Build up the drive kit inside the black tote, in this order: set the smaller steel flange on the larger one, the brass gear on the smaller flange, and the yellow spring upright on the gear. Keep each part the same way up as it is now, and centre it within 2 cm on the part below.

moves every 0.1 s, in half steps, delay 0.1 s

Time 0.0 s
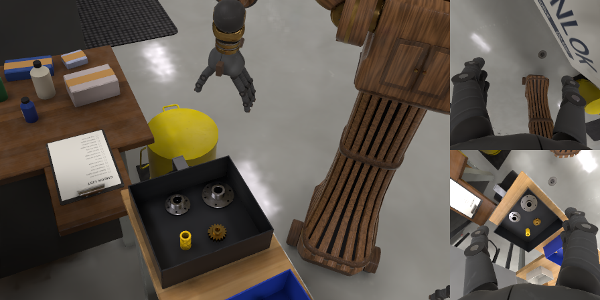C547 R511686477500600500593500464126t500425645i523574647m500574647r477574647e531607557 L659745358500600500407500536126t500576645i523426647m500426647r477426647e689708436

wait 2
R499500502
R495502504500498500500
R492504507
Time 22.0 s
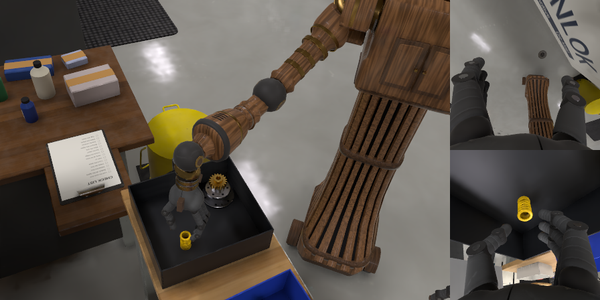C547 R487756416496596473596497474048t500467645i523531646m500532647r477531647e545702497 L659745358500600500407500536126t500576645i523426647m500426647r477426647e689708436

R499500502
R502514501
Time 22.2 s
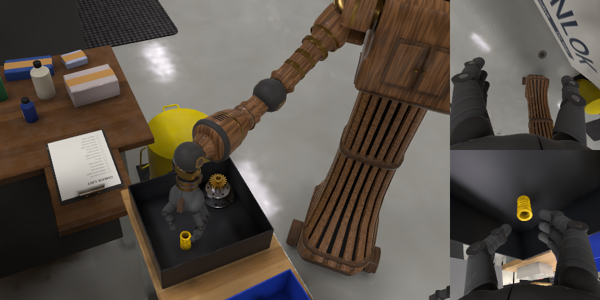C547 R487756416496596472596497473048t500467645i523531646m500532647r477531647e545702497 L660745358500600500407500536126t500576645i523426647m500426647r477426647e689708436

R501530503 L499500502
R502540501
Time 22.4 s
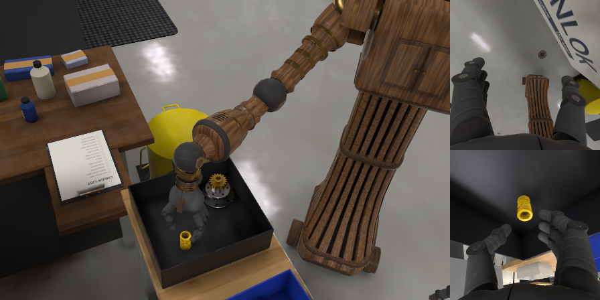C547 R487759416496596472596497473048t500467645i523531646m500532647r477531647e546703497 L659745358500600500407500536126t500576645i523426647m500426647r477426647e689708436

R500540500t500504500i500496500m500496500r500496500
R500532500t500512500i500488500m500488500r500488500
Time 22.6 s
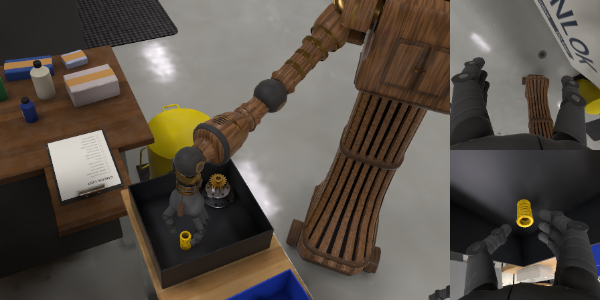C547 R487763416496596472596497473048t500467645i523531646m500532647r477531647e546703496 L659745358500600500407500536126t500576645i523426647m500426647r477426647e689708436

R499520502m500488500
R501510503t500504500i500499500m500498500r500498500
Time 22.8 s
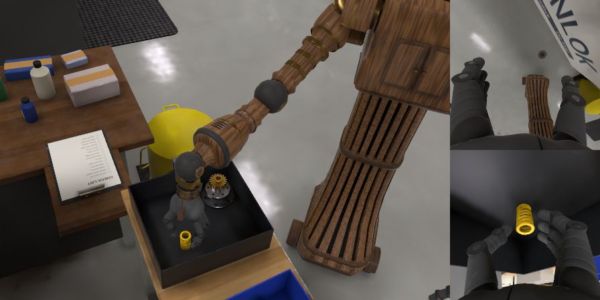C547 R487767416496596472596497473032t500474645i523523647m500524647r477523647e546703496 L659745358500600500407500536126t500576645i523426647m500426647r477426647e689708436

R500502500t500502500i500498500m500499500r500497500
Rt500502500m500498500
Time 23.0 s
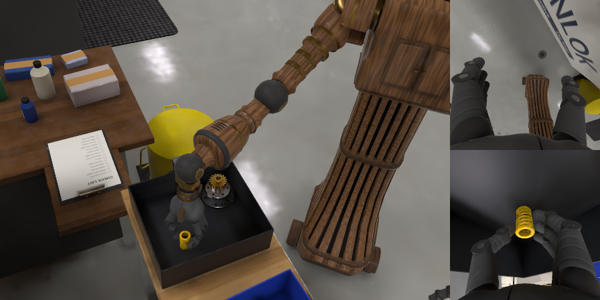C547 R487767416496596472596497473032t500475645i523524647m500524647r477523647e546703496 L659745358500600500407500536126t500576645i523426647m500426647r477426647e689708436

Rt500506498i500496499m500495499r500495499
Rt500509498i500495499m500494499r500495499
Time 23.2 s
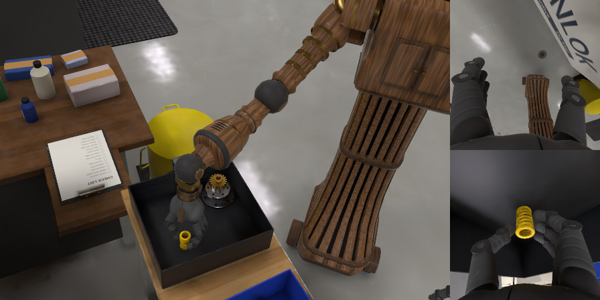C547 R487767416496596472596497473030t500476645i523522647m500523647r477521647e546702496 L659745358500600500407500536126t500576645i523426647m500426647r477426647e689708436

Rt500507498 L500498500
hold
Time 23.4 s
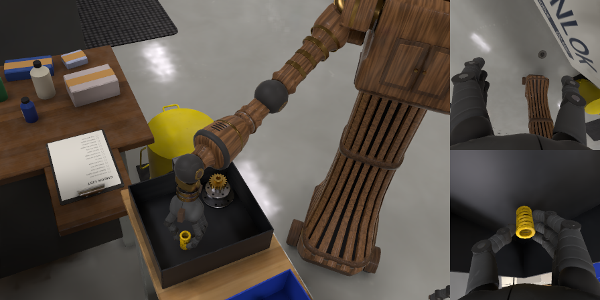C547 R487767416496596472596497473027t500478644i523519646m500523647r477518646e546702496 L659745358500600500407500536126t500576645i523426647m500426647r477426647e689708436

Rt500506498i500497499m500493498r500498499
Ri500498500m500492498
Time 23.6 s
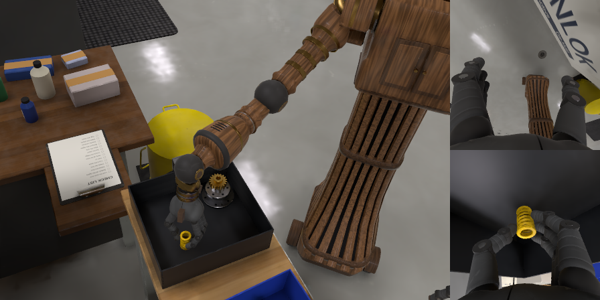C547 R487767415496596472596497473027t500478644i523518646m500523647r477517646e547702496 L659745358500600500407500536126t500576645i523426647m500426647r477426647e689708436

hold
R498500504r500499500 L498500499
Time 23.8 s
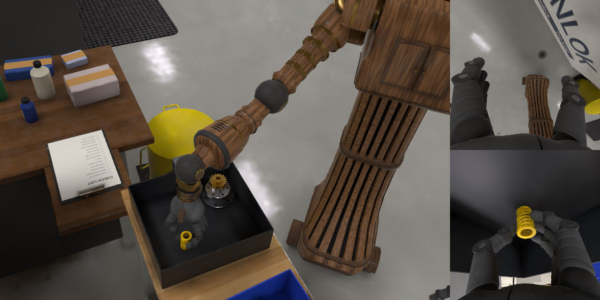C547 R488767416496596472596497474027t500479644i523517645m500523647r477516645e547702496 L660745358500600500406500535126t500576645i523426647m500426647r477426647e689708436

R495500504
hold
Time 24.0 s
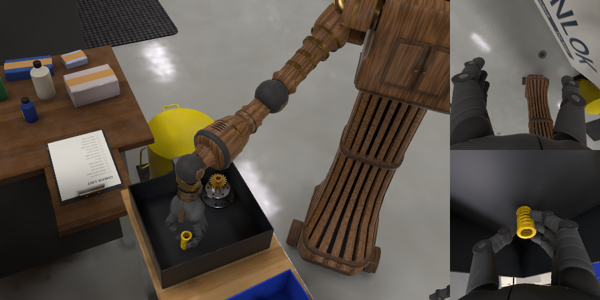C547 R487767416496596472596497473027t500479644i523517646m500523647r477516645e546703496 L659745358500600500407500536126t500576645i523426647m500426647r477426647e689708436

R499498502
L501498503
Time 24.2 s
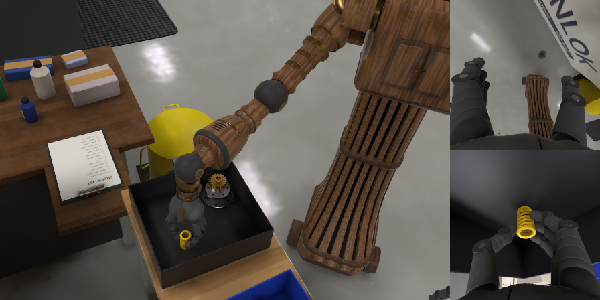C547 R487767416496596472596497473027t500479644i523517646m500523647r477516645e546702496 L659745358500600500407500536126t500576645i523426647m500426647r477426647e689708436

hold
R503490504 L502500501
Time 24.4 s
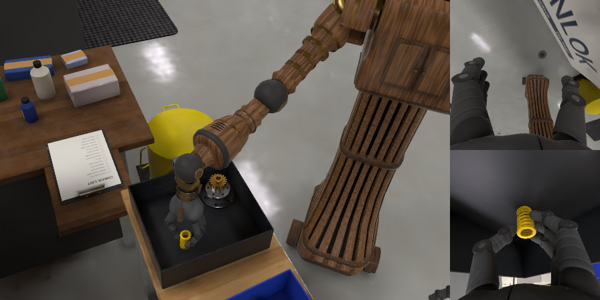C547 R487767416496596472596497473027t500479644i523517646m500523647r477516645e546702496 L659745358500600500407500536126t500576645i523426647m500426647r477426647e689708436

R508474511t500505499
R511464526
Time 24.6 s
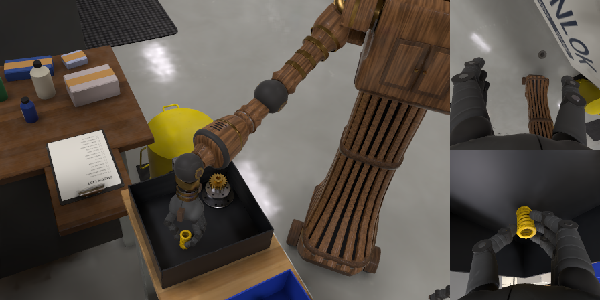C547 R487766417496596472596497473027t500479644i523517646m500523647r477516645e546705498 L659746358500600500407500536126t500576645i523426647m500426647r477426647e689708436

R520462544t500504499
R528464555
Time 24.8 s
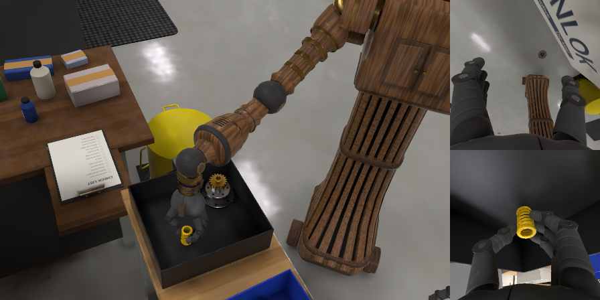C547 R490761422495596472596497473027t500479644i523516646m500523647r477515645e546710505 L659746358500600500407500536126t500576645i523426647m500426647r477426647e689708436

R531462566m500493498
R535460572t500504499r500501500
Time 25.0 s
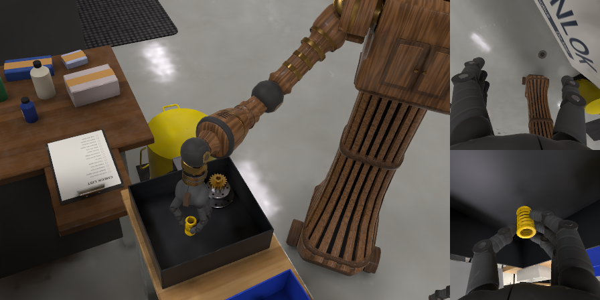C547 R492758427495596472596497473027t500479644i523516646m500523647r477515645e545715514 L659745358500600500407500536126t500576645i523426647m500426647r477426647e689708436

R537458576i500501500
R538458578t500503499
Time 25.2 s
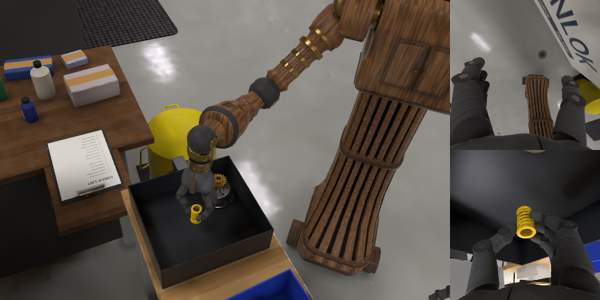C547 R496753435495596472596497473027t500478645i523516646m500523647r477516645e543718524 L659746358500600500407500536126t500576645i523426647m500426647r477426647e689708436

R537458580
R537458577
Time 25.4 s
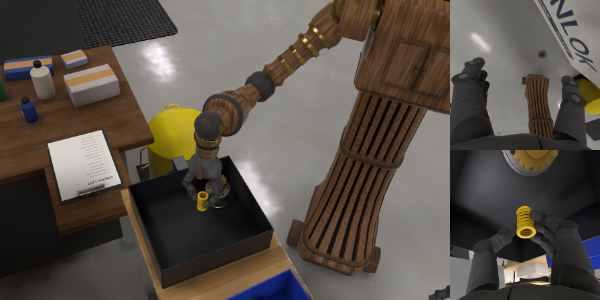C547 R501749443495596472596498473027t500478645i523517646m500523647r477516645e539718536 L659745358500600500407500536126t500576645i523426647m500426647r477426647e689708436

R534460574t500505499i500499500
R532466568m500492498r500499500
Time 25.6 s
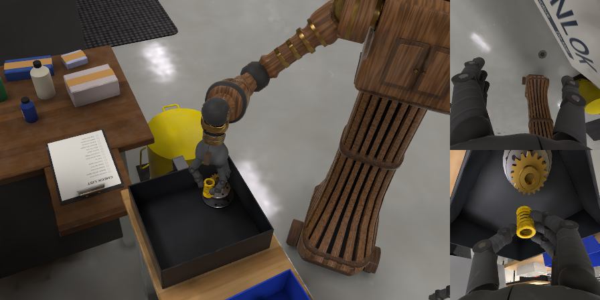C547 R506743454495596472596498473027t500478645i523517646m500523647r477516645e535714547 L659745358500600500407500536126t500576645i523426647m500426647r477426647e689708436

R527480552t500506499
R518494534
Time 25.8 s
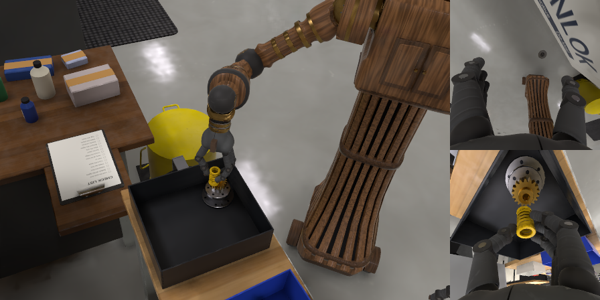C547 R509741460495596472596498473027t500478645i523517646m500523647r477516645e532709556 L659745358500600500407500536126t500576645i523426647m500426647r477426647e689708436

R507500517m500493498
R502500505t500504499
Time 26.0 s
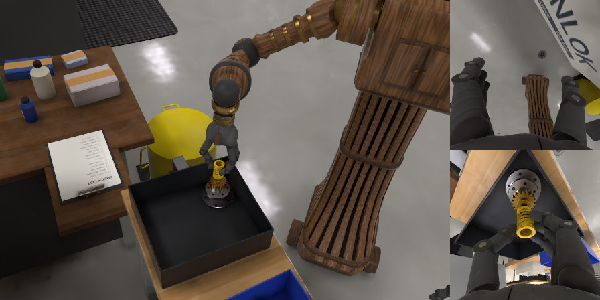C547 R510741462495596472596497473027t500479645i523516646m500523647r477516645e530706559 L659745358500600500407500536126t500576645i523426647m500426647r477426647e689708436

R500500500501500498500t500502499i500501500m500494498r500501500
Rm500495499r500502501
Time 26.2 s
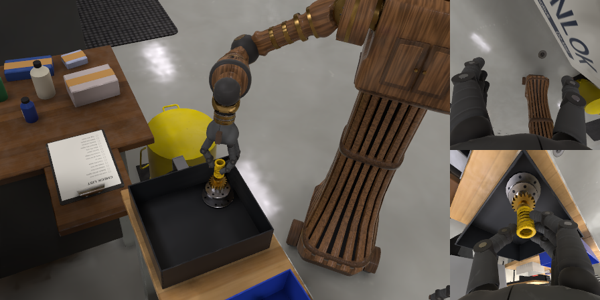C547 R510741462496596473596497473027t500478645i523516646m500523647r477516645e530706559 L659745358500600500407500536126t500576645i523426647m500426647r477426647e689708436

Rt500501500i500502501
hold
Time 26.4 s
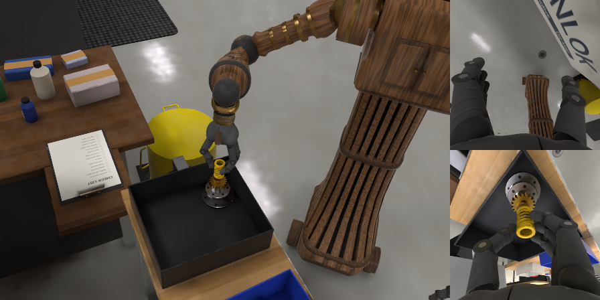C547 R510741462496596473596497473028t500478645i523517646m500523647r477516646e530706559 L659746358500600500407500536126t500576645i523426647m500426647r477426647e689708436

R501498503t500503499i500501500m500494498
R502498501m500495499
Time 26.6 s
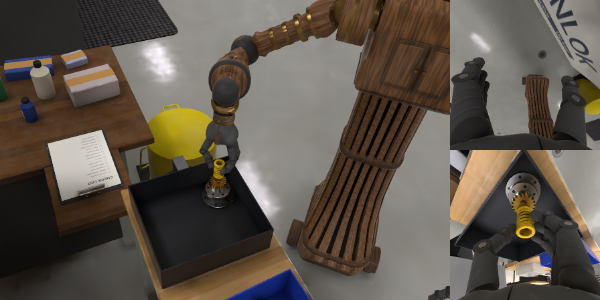C547 R510741462496596473596497473028t500477645i523518646m500522647r477517646e530706559 L659745358500600500407500536126t500576645i523426647m500426647r477426647e689708436

R504498497
L501500498
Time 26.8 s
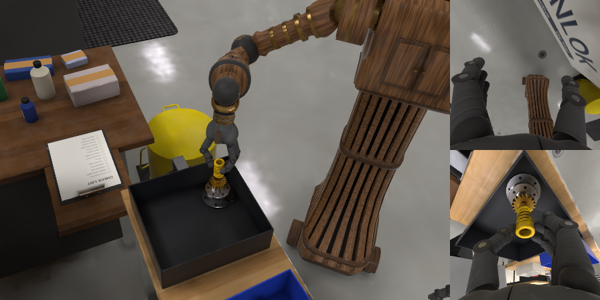C547 R510741462496596473596496473028t500477645i523518646m500522647r477517646e531707559 L659745358500600500407500536126t500576645i523426647m500426647r477426647e689708436

hold
R500498500m500494498
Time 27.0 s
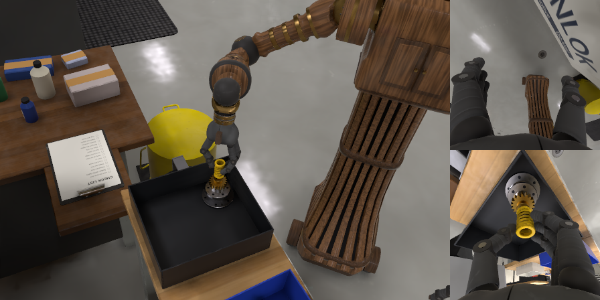C547 R510741462496596473596497473028t500477645i523518646m500523647r477517646e531707559 L659746358500600500407500536126t500576645i523426647m500426647r477426647e689708436

Rt500504499
R501502503r500499500
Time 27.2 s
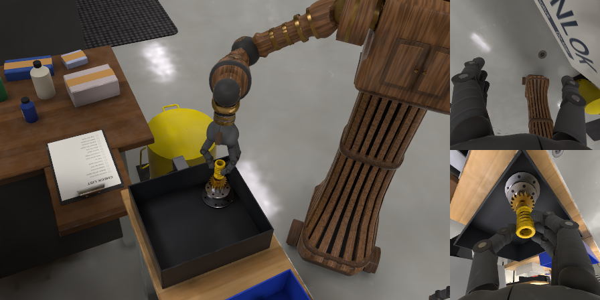C547 R510741461496596473596497473027t500477645i523518646m500522647r477517646e531707558 L659745358500600500407500536126t500576645i523426647m500426647r477426647e689708436

R497512505i500499500
R497516505
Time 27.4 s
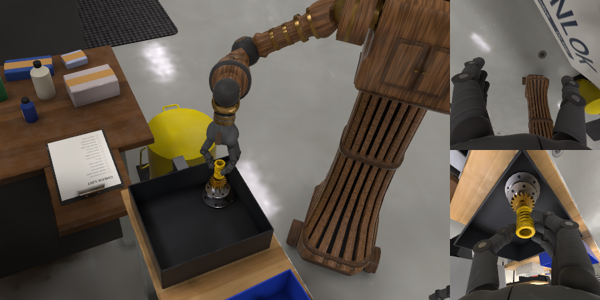C547 R510742462496596473596497473027t500477645i523518646m500522647r477517646e531707559 L659745358500600500407500536126t500576645i523426647m500426647r477426647e689708436

R499514502
R500508500t500502499m500497499
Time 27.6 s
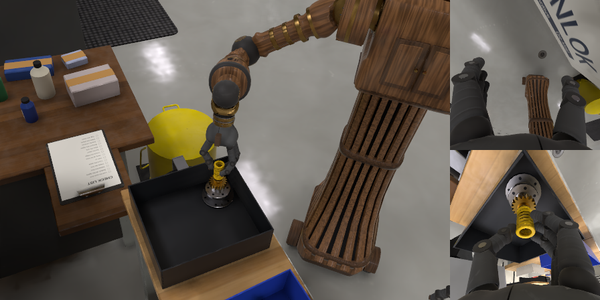C547 R510744462496596473596497473027t500477645i523517646m500522647r477516646e531708559 L659745358500600500407500536126t500576645i523426647m500426647r477426647e689708436

Rt500499500i500501500m500499500
Rt500498500i500502500m500501500r500502500
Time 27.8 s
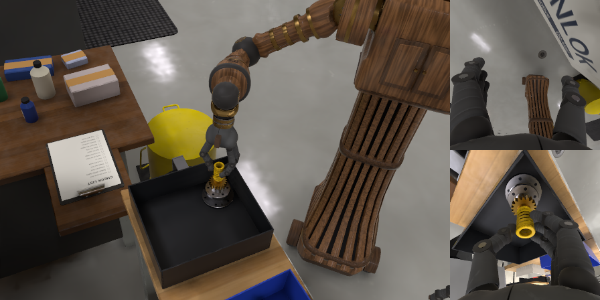C547 R510745462496596473596496473028t500477645i523517646m500523647r477516646e532708559 L659745358500600500407500536126t500576645i523426647m500426647r477426647e689708436

Rt500497500i500504500m500503500r500504500
Rt500496500i500505500m500504500r500505500
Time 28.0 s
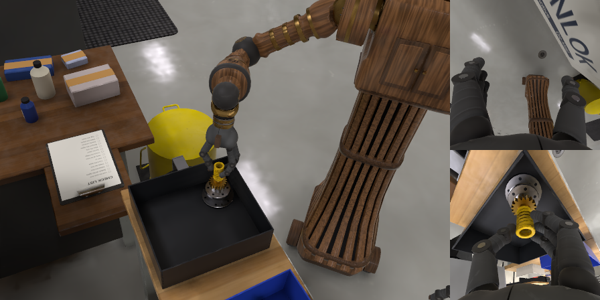C547 R510745462496596473596497473031t500476645i523519646m500524647r477518646e532708559 L659745358500600500407500536126t500576645i523426647m500426647r477426647e689708436

Rt500492500i500509500m500508500r500511500
Rt500492500i500510501r500512501
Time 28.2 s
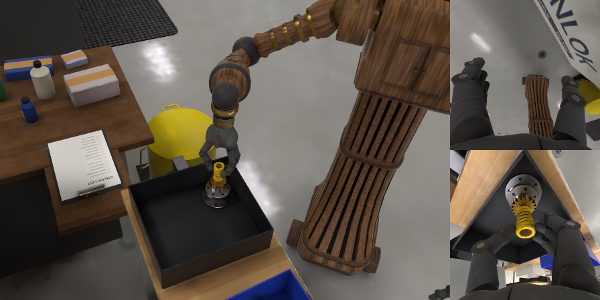C547 R510745462496596473596497473036t500473645i523522646m500527647r477521646e532708559 L659745358500600500407500536126t500576645i523426647m500426647r477426647e689708436

Ri500509501
Rr500506500
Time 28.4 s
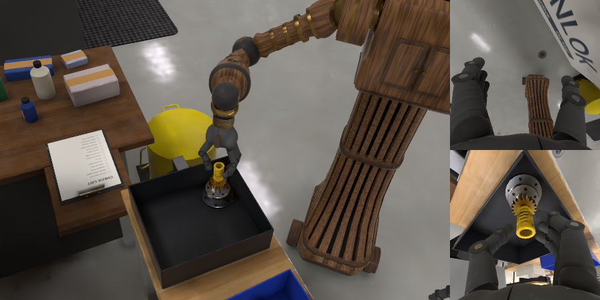C547 R510745462496596473596497473046t500468645i523529647m500531647r477530647e532708559 L659745358500600500407500536126t500576645i523426647m500426647r477426647e689708436

hold
hold
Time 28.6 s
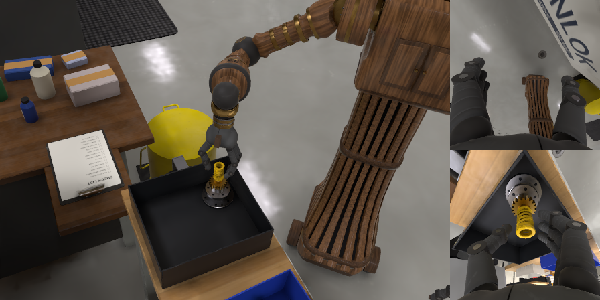C547 R510745462496596473596497473047t500467645i523531647m500532647r477531647e532708559 L659745358500600500407500536126t500576645i523426647m500426647r477426647e689708436

hold
hold
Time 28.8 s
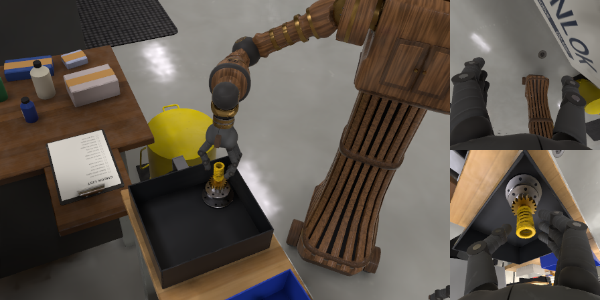C547 R510745462496596473596497473047t500467645i523531647m500532647r477531647e531708559 L659745358500600500407500536126t500576645i523426647m500426647r477426647e689708436

hold
L501498503
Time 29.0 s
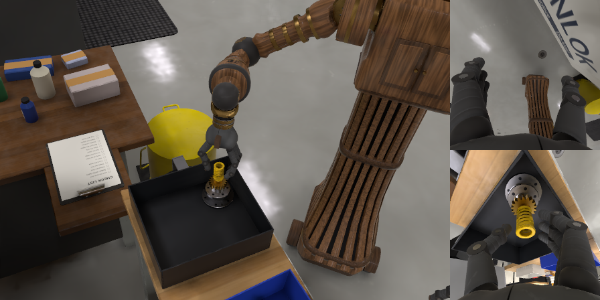C547 R510745462496596473596497474047t500467645i523531647m500532647r477532647e532708559 L660745358500600500407500535126t500576645i523426647m500426647r477426647e689708436

R502500501
R500500500
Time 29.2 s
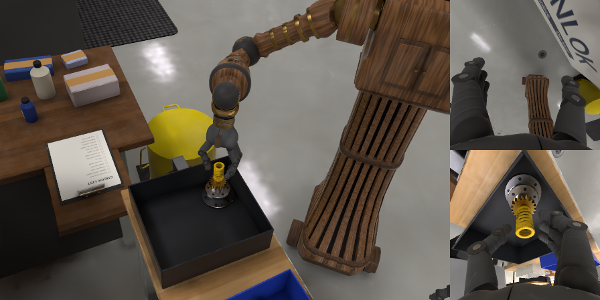C547 R510745462496596473596497473047t500467645i523531647m500532647r477532647e532708559 L660745358500600500407500536126t500576645i523426647m500426647r477426647e689708436

hold
R499488502t500492500i500508500m500508500r500508500
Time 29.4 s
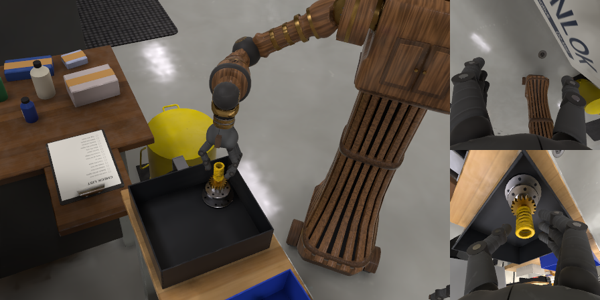C547 R510744462496596473596496473047t500467645i523531647m500532647r477532647e532708559 L659746358500600500407500536126t500576645i523426647m500426647r477426647e689708436

R501468503t500484500i500517500m500516500r500516500
R504444505t500476500i500524500m500524500r500524500 L502498501
